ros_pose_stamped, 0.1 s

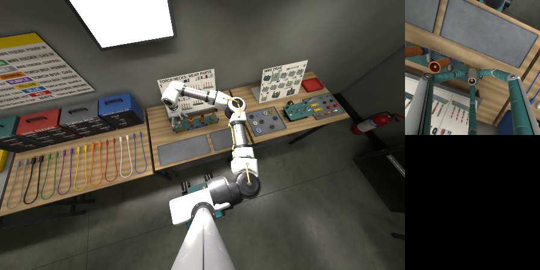R 563 0 186, 0 -1 -100, 18 98 -1, 43, tips 0 -28 199, 24 14 199, -24 14 199. Base. Camera 51 -23 1072, 38 -12 -92, -30 -95 0
pose: {position: {x: 0.5634, y: 0.0003, z: 0.1855}, orientation: {x: -0.088, y: -0.996, z: 0.005, w: 0.001}}
gripper: {position: 0.0428}
thumb: {thumb_x: 0.0000, thumb_y: -0.0280, thumb_z: 0.1989}
index: {index_x: 0.0240, index_y: 0.0136, index_z: 0.1993}
middle: {middle_x: -0.0241, middle_y: 0.0139, middle_z: 0.1992}
base: {forward: 0.0000, left: 0.0000, turn_left: 0.000}

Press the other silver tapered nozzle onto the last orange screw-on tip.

pose: {position: {x: 0.5617, y: 0.0001, z: 0.2134}, orientation: {x: -0.088, y: -0.996, z: 0.005, w: 0.000}}
gripper: {position: 0.0593}
thumb: {thumb_x: 0.0000, thumb_y: -0.0366, thumb_z: 0.1989}
index: {index_x: 0.0309, index_y: 0.0181, index_z: 0.1993}
middle: {middle_x: -0.0311, middle_y: 0.0179, middle_z: 0.1993}
base: {forward: -0.0001, left: -0.0001, turn_left: 0.000}
